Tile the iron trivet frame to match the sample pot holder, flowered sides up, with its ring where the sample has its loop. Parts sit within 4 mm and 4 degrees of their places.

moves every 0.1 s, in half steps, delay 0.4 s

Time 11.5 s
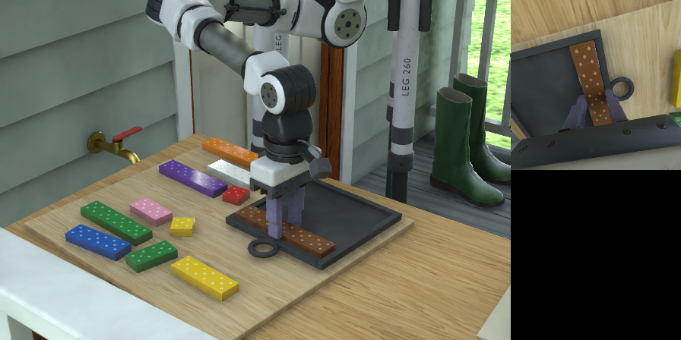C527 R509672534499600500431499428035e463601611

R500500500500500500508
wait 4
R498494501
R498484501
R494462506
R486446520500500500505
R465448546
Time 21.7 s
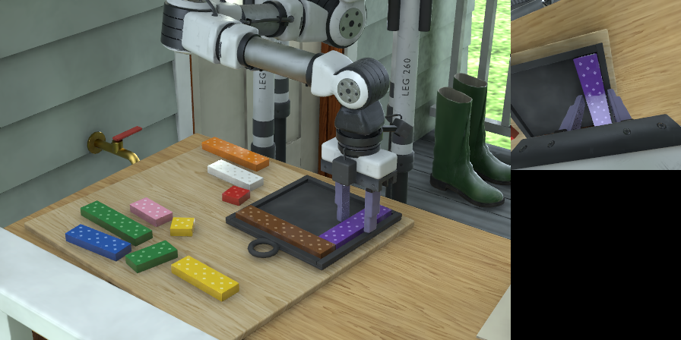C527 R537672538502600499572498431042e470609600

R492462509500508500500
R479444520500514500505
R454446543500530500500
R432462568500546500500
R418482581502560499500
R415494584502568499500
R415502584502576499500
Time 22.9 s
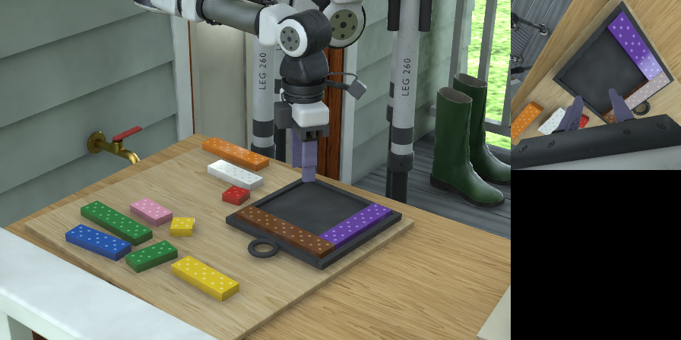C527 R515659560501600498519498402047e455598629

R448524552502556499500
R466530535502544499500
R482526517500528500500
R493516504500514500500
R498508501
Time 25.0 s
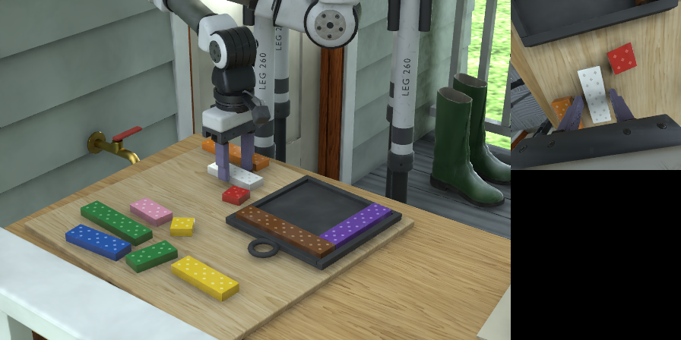C527 R489674586500600500431500427047e449599666

hold
hold
hold
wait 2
R500494500
R500488500500502500500
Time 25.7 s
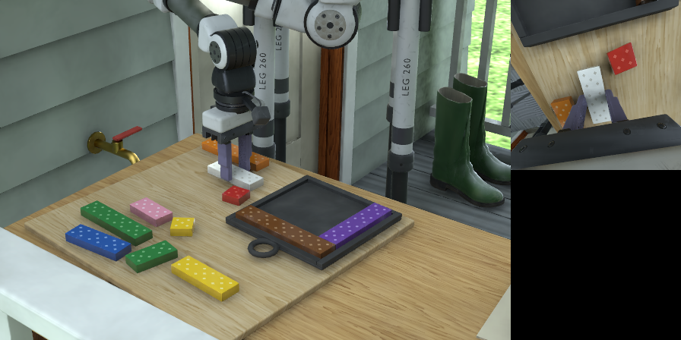C527 R489674586500600500431500427035e449599666

R499472498500508500500
R504458494500518500500
R517454477500538500500e504484473
R531460460500558500500e500494449
R541474446500574500500e503488429
R545486440500586500500e502502419
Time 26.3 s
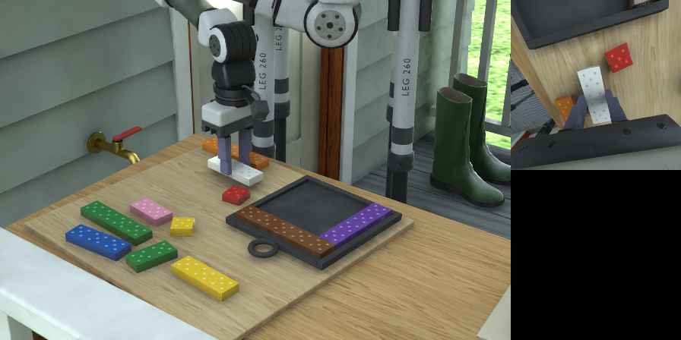C527 R489670586500600500428500430034e450598666

R546494438498594501500e507500417
R545500440497596499500e511506420
R542504443497592499500e511510427
R537508449499586498500e515504433
R529514461500574500500e517492450
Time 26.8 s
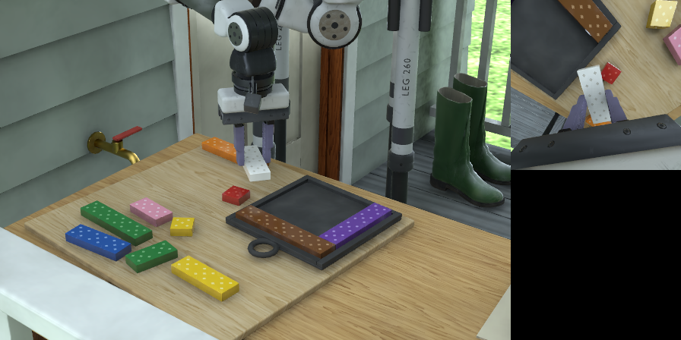C527 R498662574500600501401500486034e451595652

R519516475498558501500
R510512486498536501500
R504508494499518498500
R502506499
R500504500500502500500
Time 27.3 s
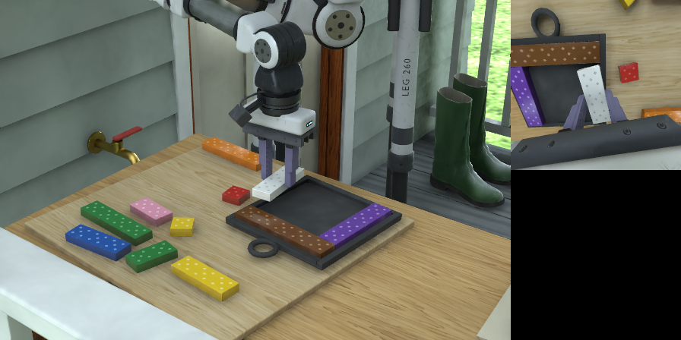C527 R508665561500600501419500559034e454595633

R498502501
R500502500
hold
hold
hold
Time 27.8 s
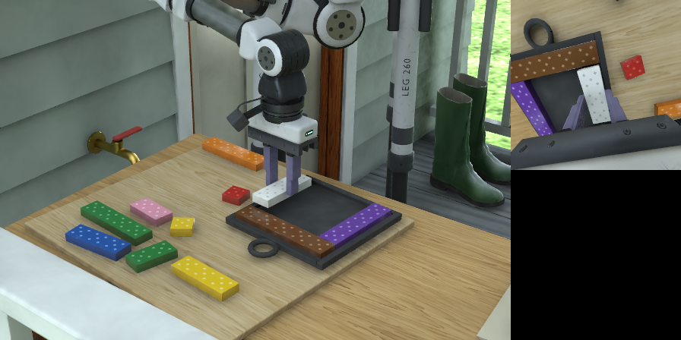C527 R509667559500600500428500569034e455595631

R499502503
R499506503502500499500
R499506503
R500506500
R500508500501498502500
R499508498
R499508498500500500500
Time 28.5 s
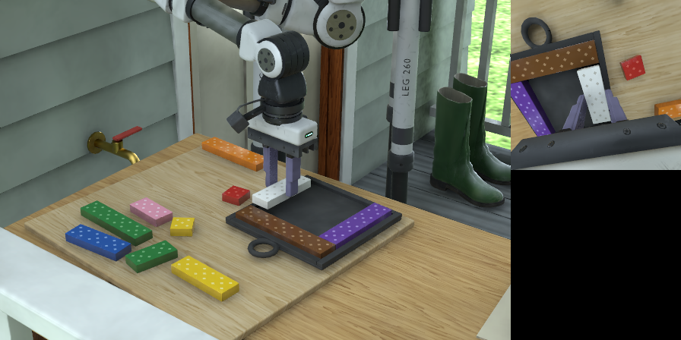C527 R508668560500600501428500569034e455595631

R500510500
R498510501
R496510501
R496508501
R498506501
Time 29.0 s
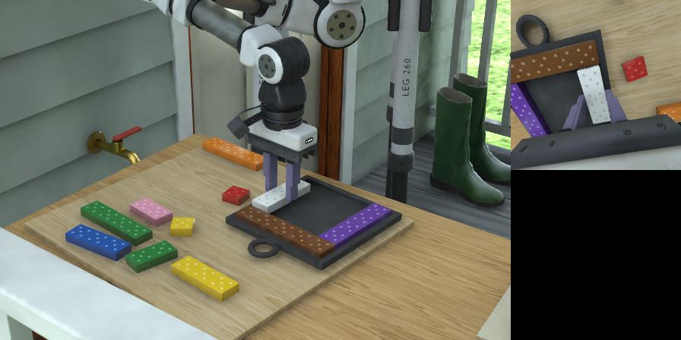C527 R508670560500600501427499568034e455596630

R500500500
hold
hold
hold
hold
hold
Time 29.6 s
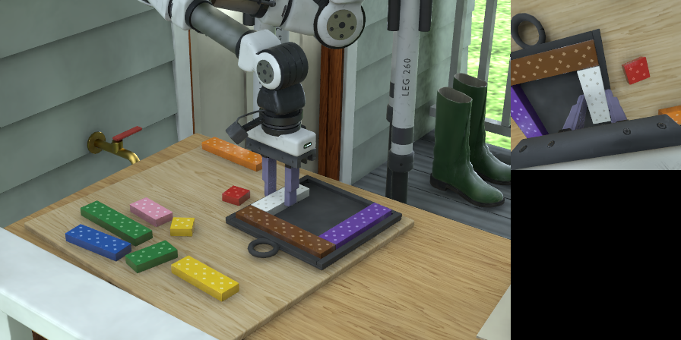C527 R508672560500600501427499569034e455597630

R498500501500500500510
R498500501500500500509
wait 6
R500494500
R500484500
R494462494500494500500
R482446485500486500540
R457448466500472500500
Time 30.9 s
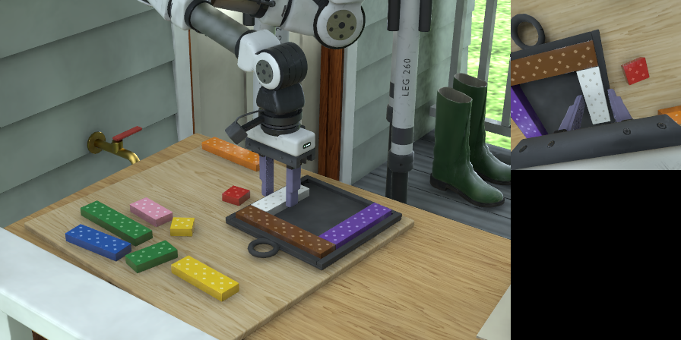C527 R508672560500600501427499569043e455597630

R433460447500460500500
R418478435500448500500
R415492430500438500500
R413500431499432503500
R413502431499428503500
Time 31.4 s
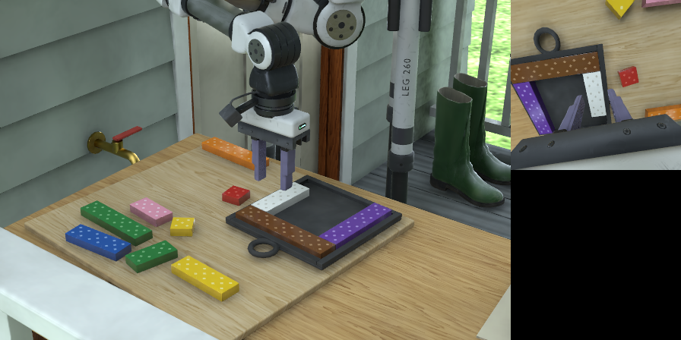C527 R503662556500600501420499560043e455594631

R413502431498426501500
R415502430498428501500
R420508434499432503500
R429516442499438503500
R447526457498448501500
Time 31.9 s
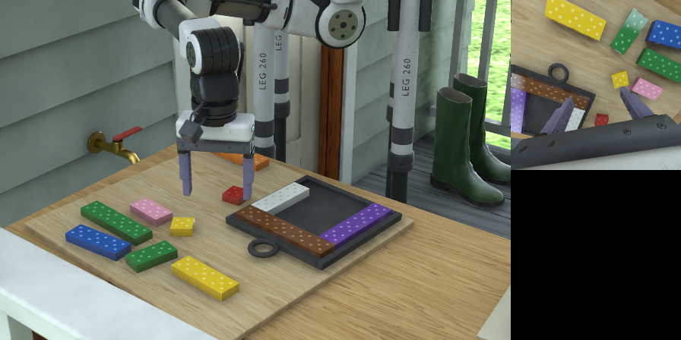C527 R481659538500600501400500507083e456601624

R465530472500460500500
R482526485499474503500
R494516494499488503500
hold
R500504500500498500500
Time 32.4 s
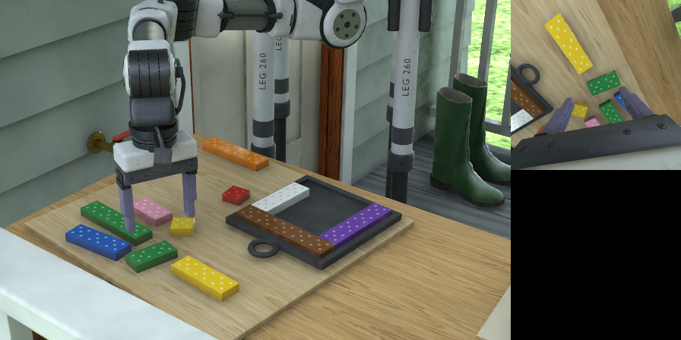C527 R461662522501600500413501451083e460608612

hold
hold
hold
R500510500
R499520498
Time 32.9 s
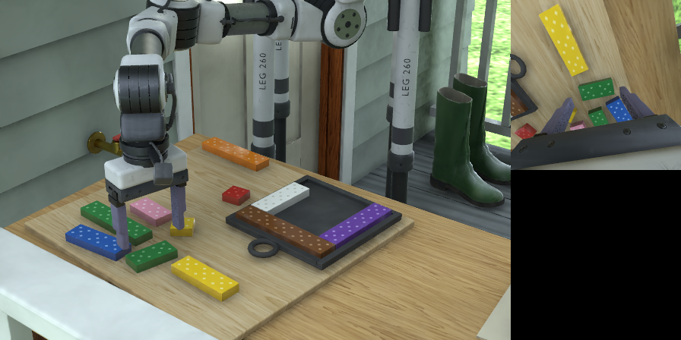C527 R459666520500600500420500440083e461611610

R497530499
R497534499
R500530500
R500520500
R500508500
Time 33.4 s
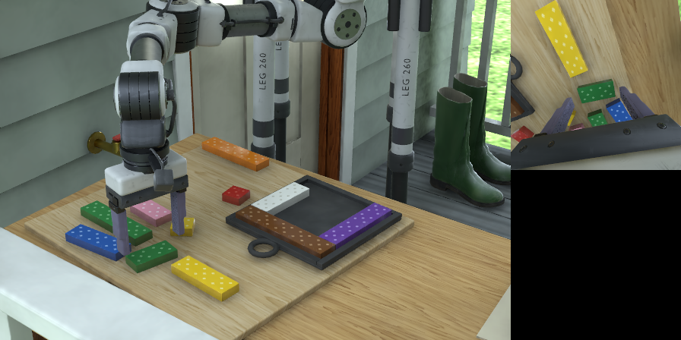C527 R459669520500600500420500440083e461612610

hold
R500500500500500500476
hold
hold
hold
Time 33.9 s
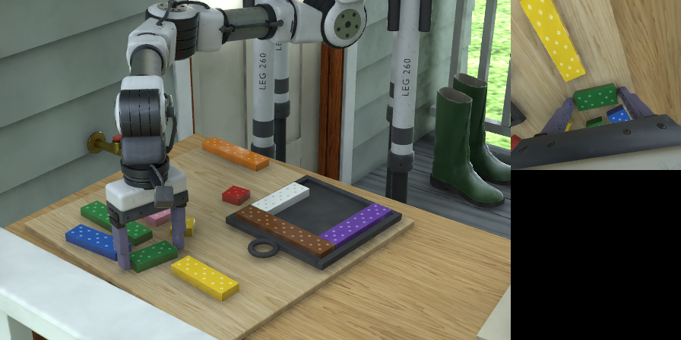C527 R459675520500600500420500440083e461615610

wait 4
R500494500
R502484499
R507462502
R522446507500498500500
R553448518500496500500
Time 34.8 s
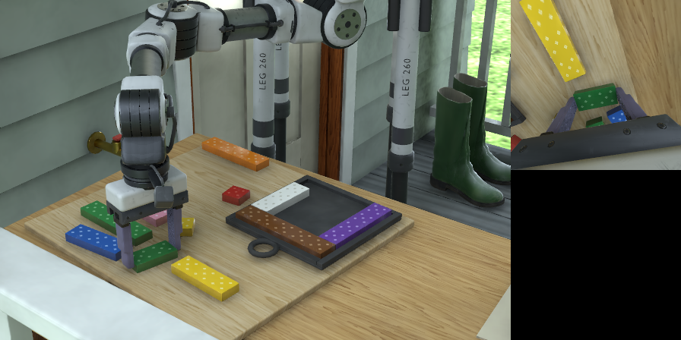C527 R459675520500600500420500440070e461615610

R582464529500496500500
R598482534500496500500
R603492536500494500500
R605500536502492499500
R607500535501492497500
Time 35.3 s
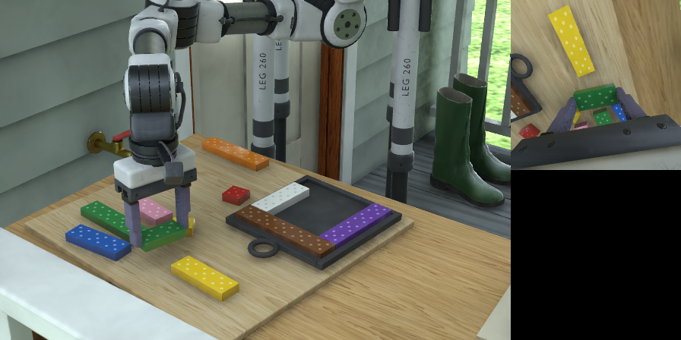C527 R464665522500600500421500439070e460610612

R609500534501492497500
R607500535500492500500
R607502535500492500500
R605502536501494497500e514498478
R598504534501494497500e516502473
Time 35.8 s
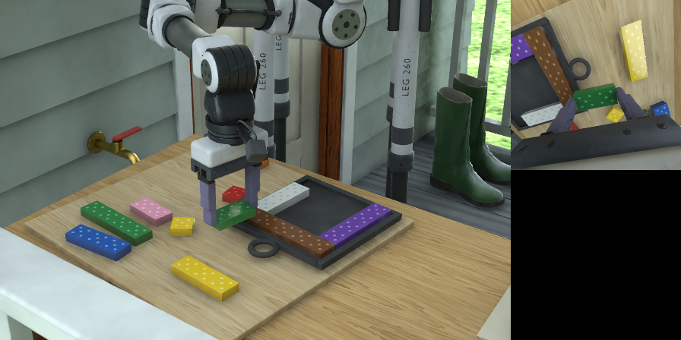C527 R491663531500600500425500434070e459606616

R588506529500494500500e516504473
R569512523500496500500e517502475
R548518517502496499500
R526516508
R510512503
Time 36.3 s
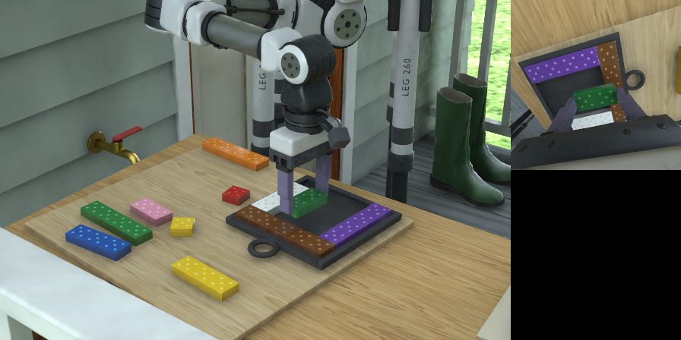C527 R519663541500600500429500429070e462604611

R503508501
R500506500
hold
R500502500
hold
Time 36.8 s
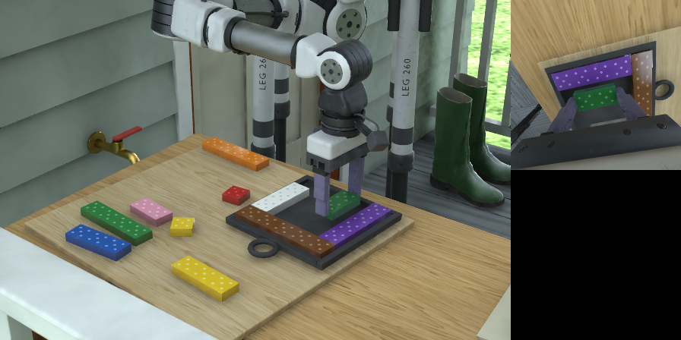C527 R531667545500600501431500427070e465605606

hold
hold
R500502500
R499504498
R499506498
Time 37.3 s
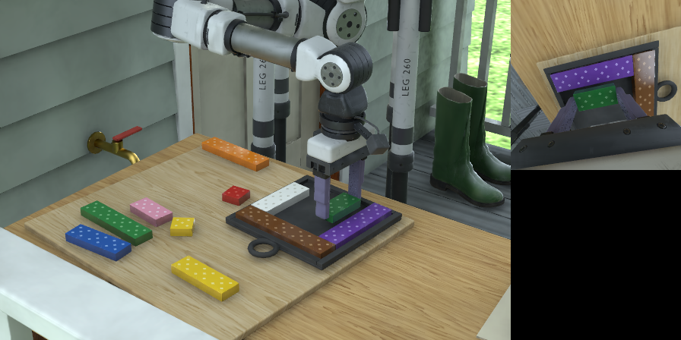C527 R531668545500600501431500427070e465606606

R500506500
R500508500
R500508500
R502510499
R502510499
R500510500498498501500
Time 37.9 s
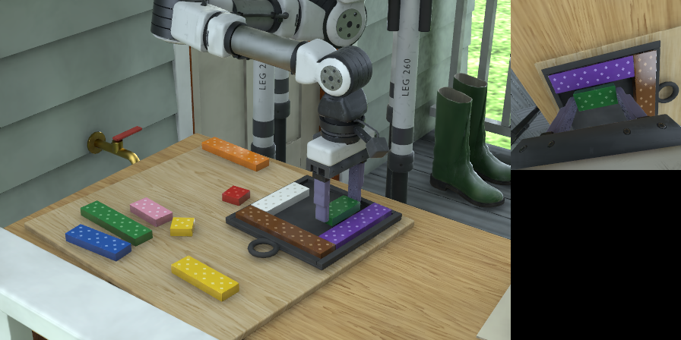C527 R531669544500600501431500427070e465606606

R499508498
R500508500500500500500
R502506499
hold
R500500500
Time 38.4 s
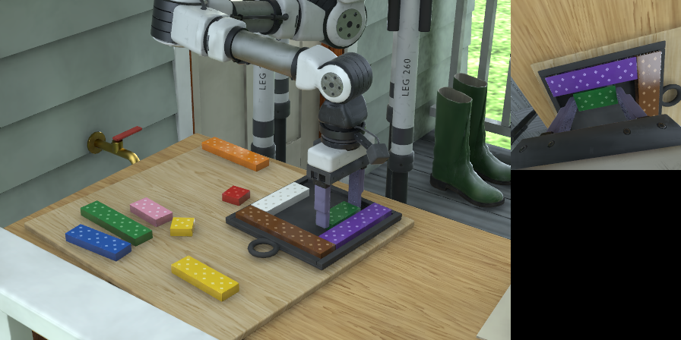C527 R531672544500600500432500427070e465607606

hold
hold
hold
hold
hold
R500500500500500500510
R500500500500500500509
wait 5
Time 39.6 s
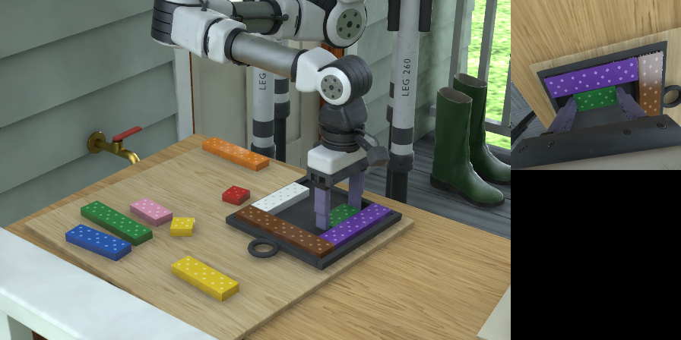C527 R531673544500600500431500427070e465608606

hold
R500494500
R501484502
R494462508
R486444520500500500469
R469444546
R451458574
R439478588
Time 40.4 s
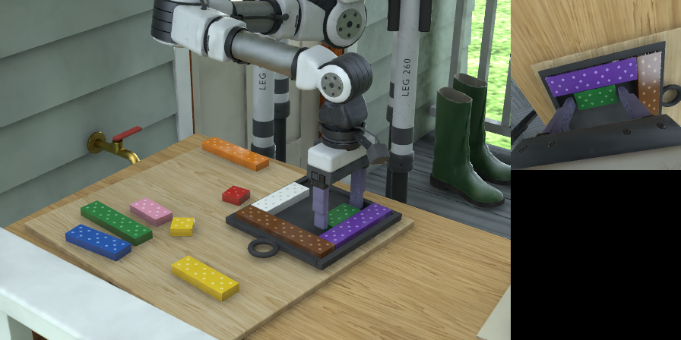C527 R531671544500600500432500427079e465607606

R437492594
R436500596
R435502599
R435502599
R436502596
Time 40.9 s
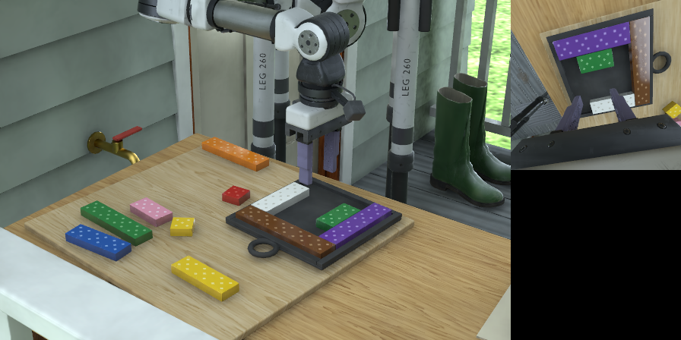C527 R520659561500600499431500427048e454601628

R436502596
R436502596
R440508590503498501500
R447514580
R459524559
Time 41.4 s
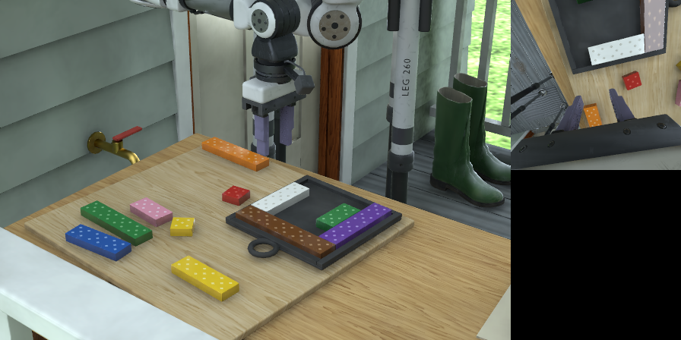C527 R504659584500600499432500427048e448604655

R473530539
R488526519
R496516506
R498508501
hold
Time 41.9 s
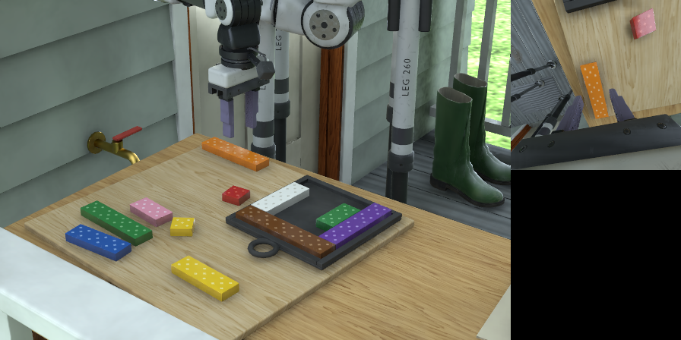C527 R489663607500600500432500426048e452613689

R500502500
hold
hold
hold
R500508500
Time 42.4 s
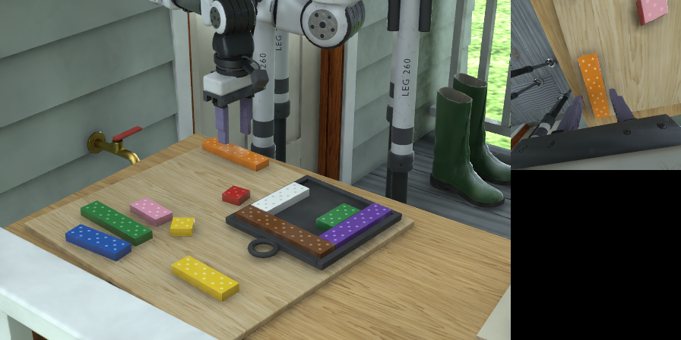C527 R488666608500600500432500426048e452614690

R500518500
R500528500
R499530498e497520499
R500524500e498520501
R500516500
R500508500
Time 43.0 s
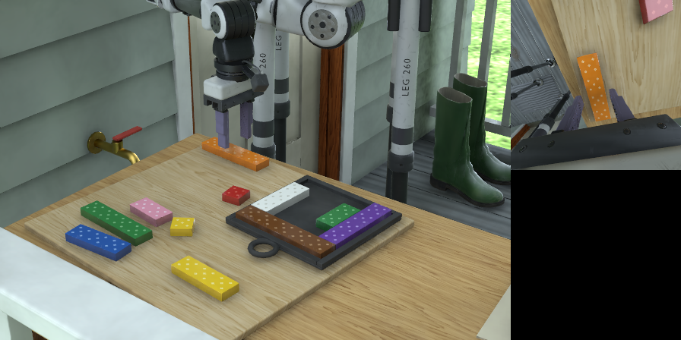C527 R488669608500600500432500426048e452615690

hold
hold
R500500500500500500476
hold
hold
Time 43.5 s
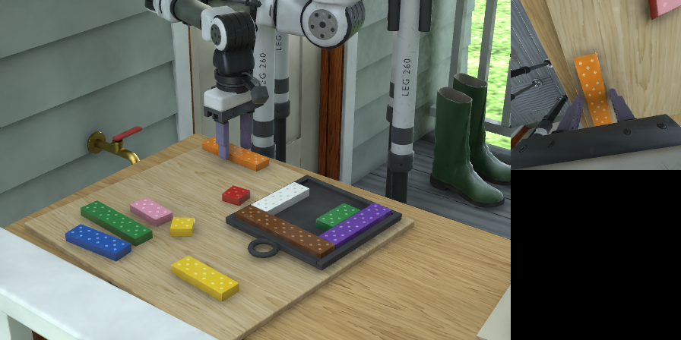C527 R488674608500600500432500426048e451619690

hold
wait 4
R500494500
R500484500
R504464494
R514448485
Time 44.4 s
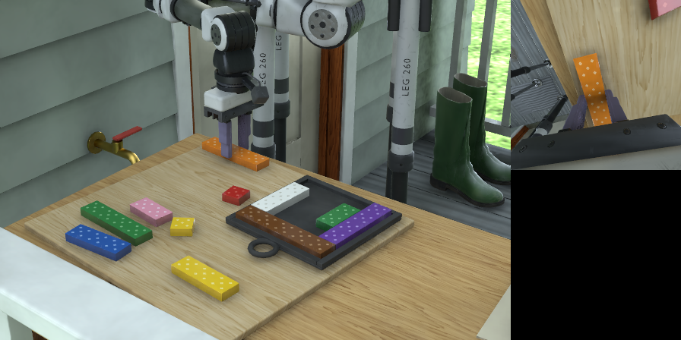C527 R488674608500600500432500426034e451619690

R538452462
R559466437
R569482425500502500500
R573492424
R575498423
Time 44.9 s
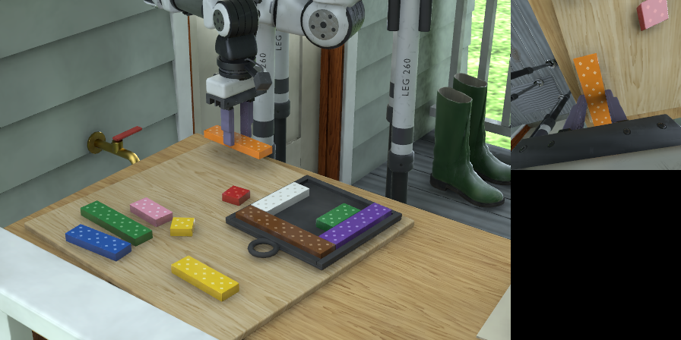C527 R490665606500600500432500427034e451615688

R575498423497500499500
R575498421
R573500424
R568504428
R560508435
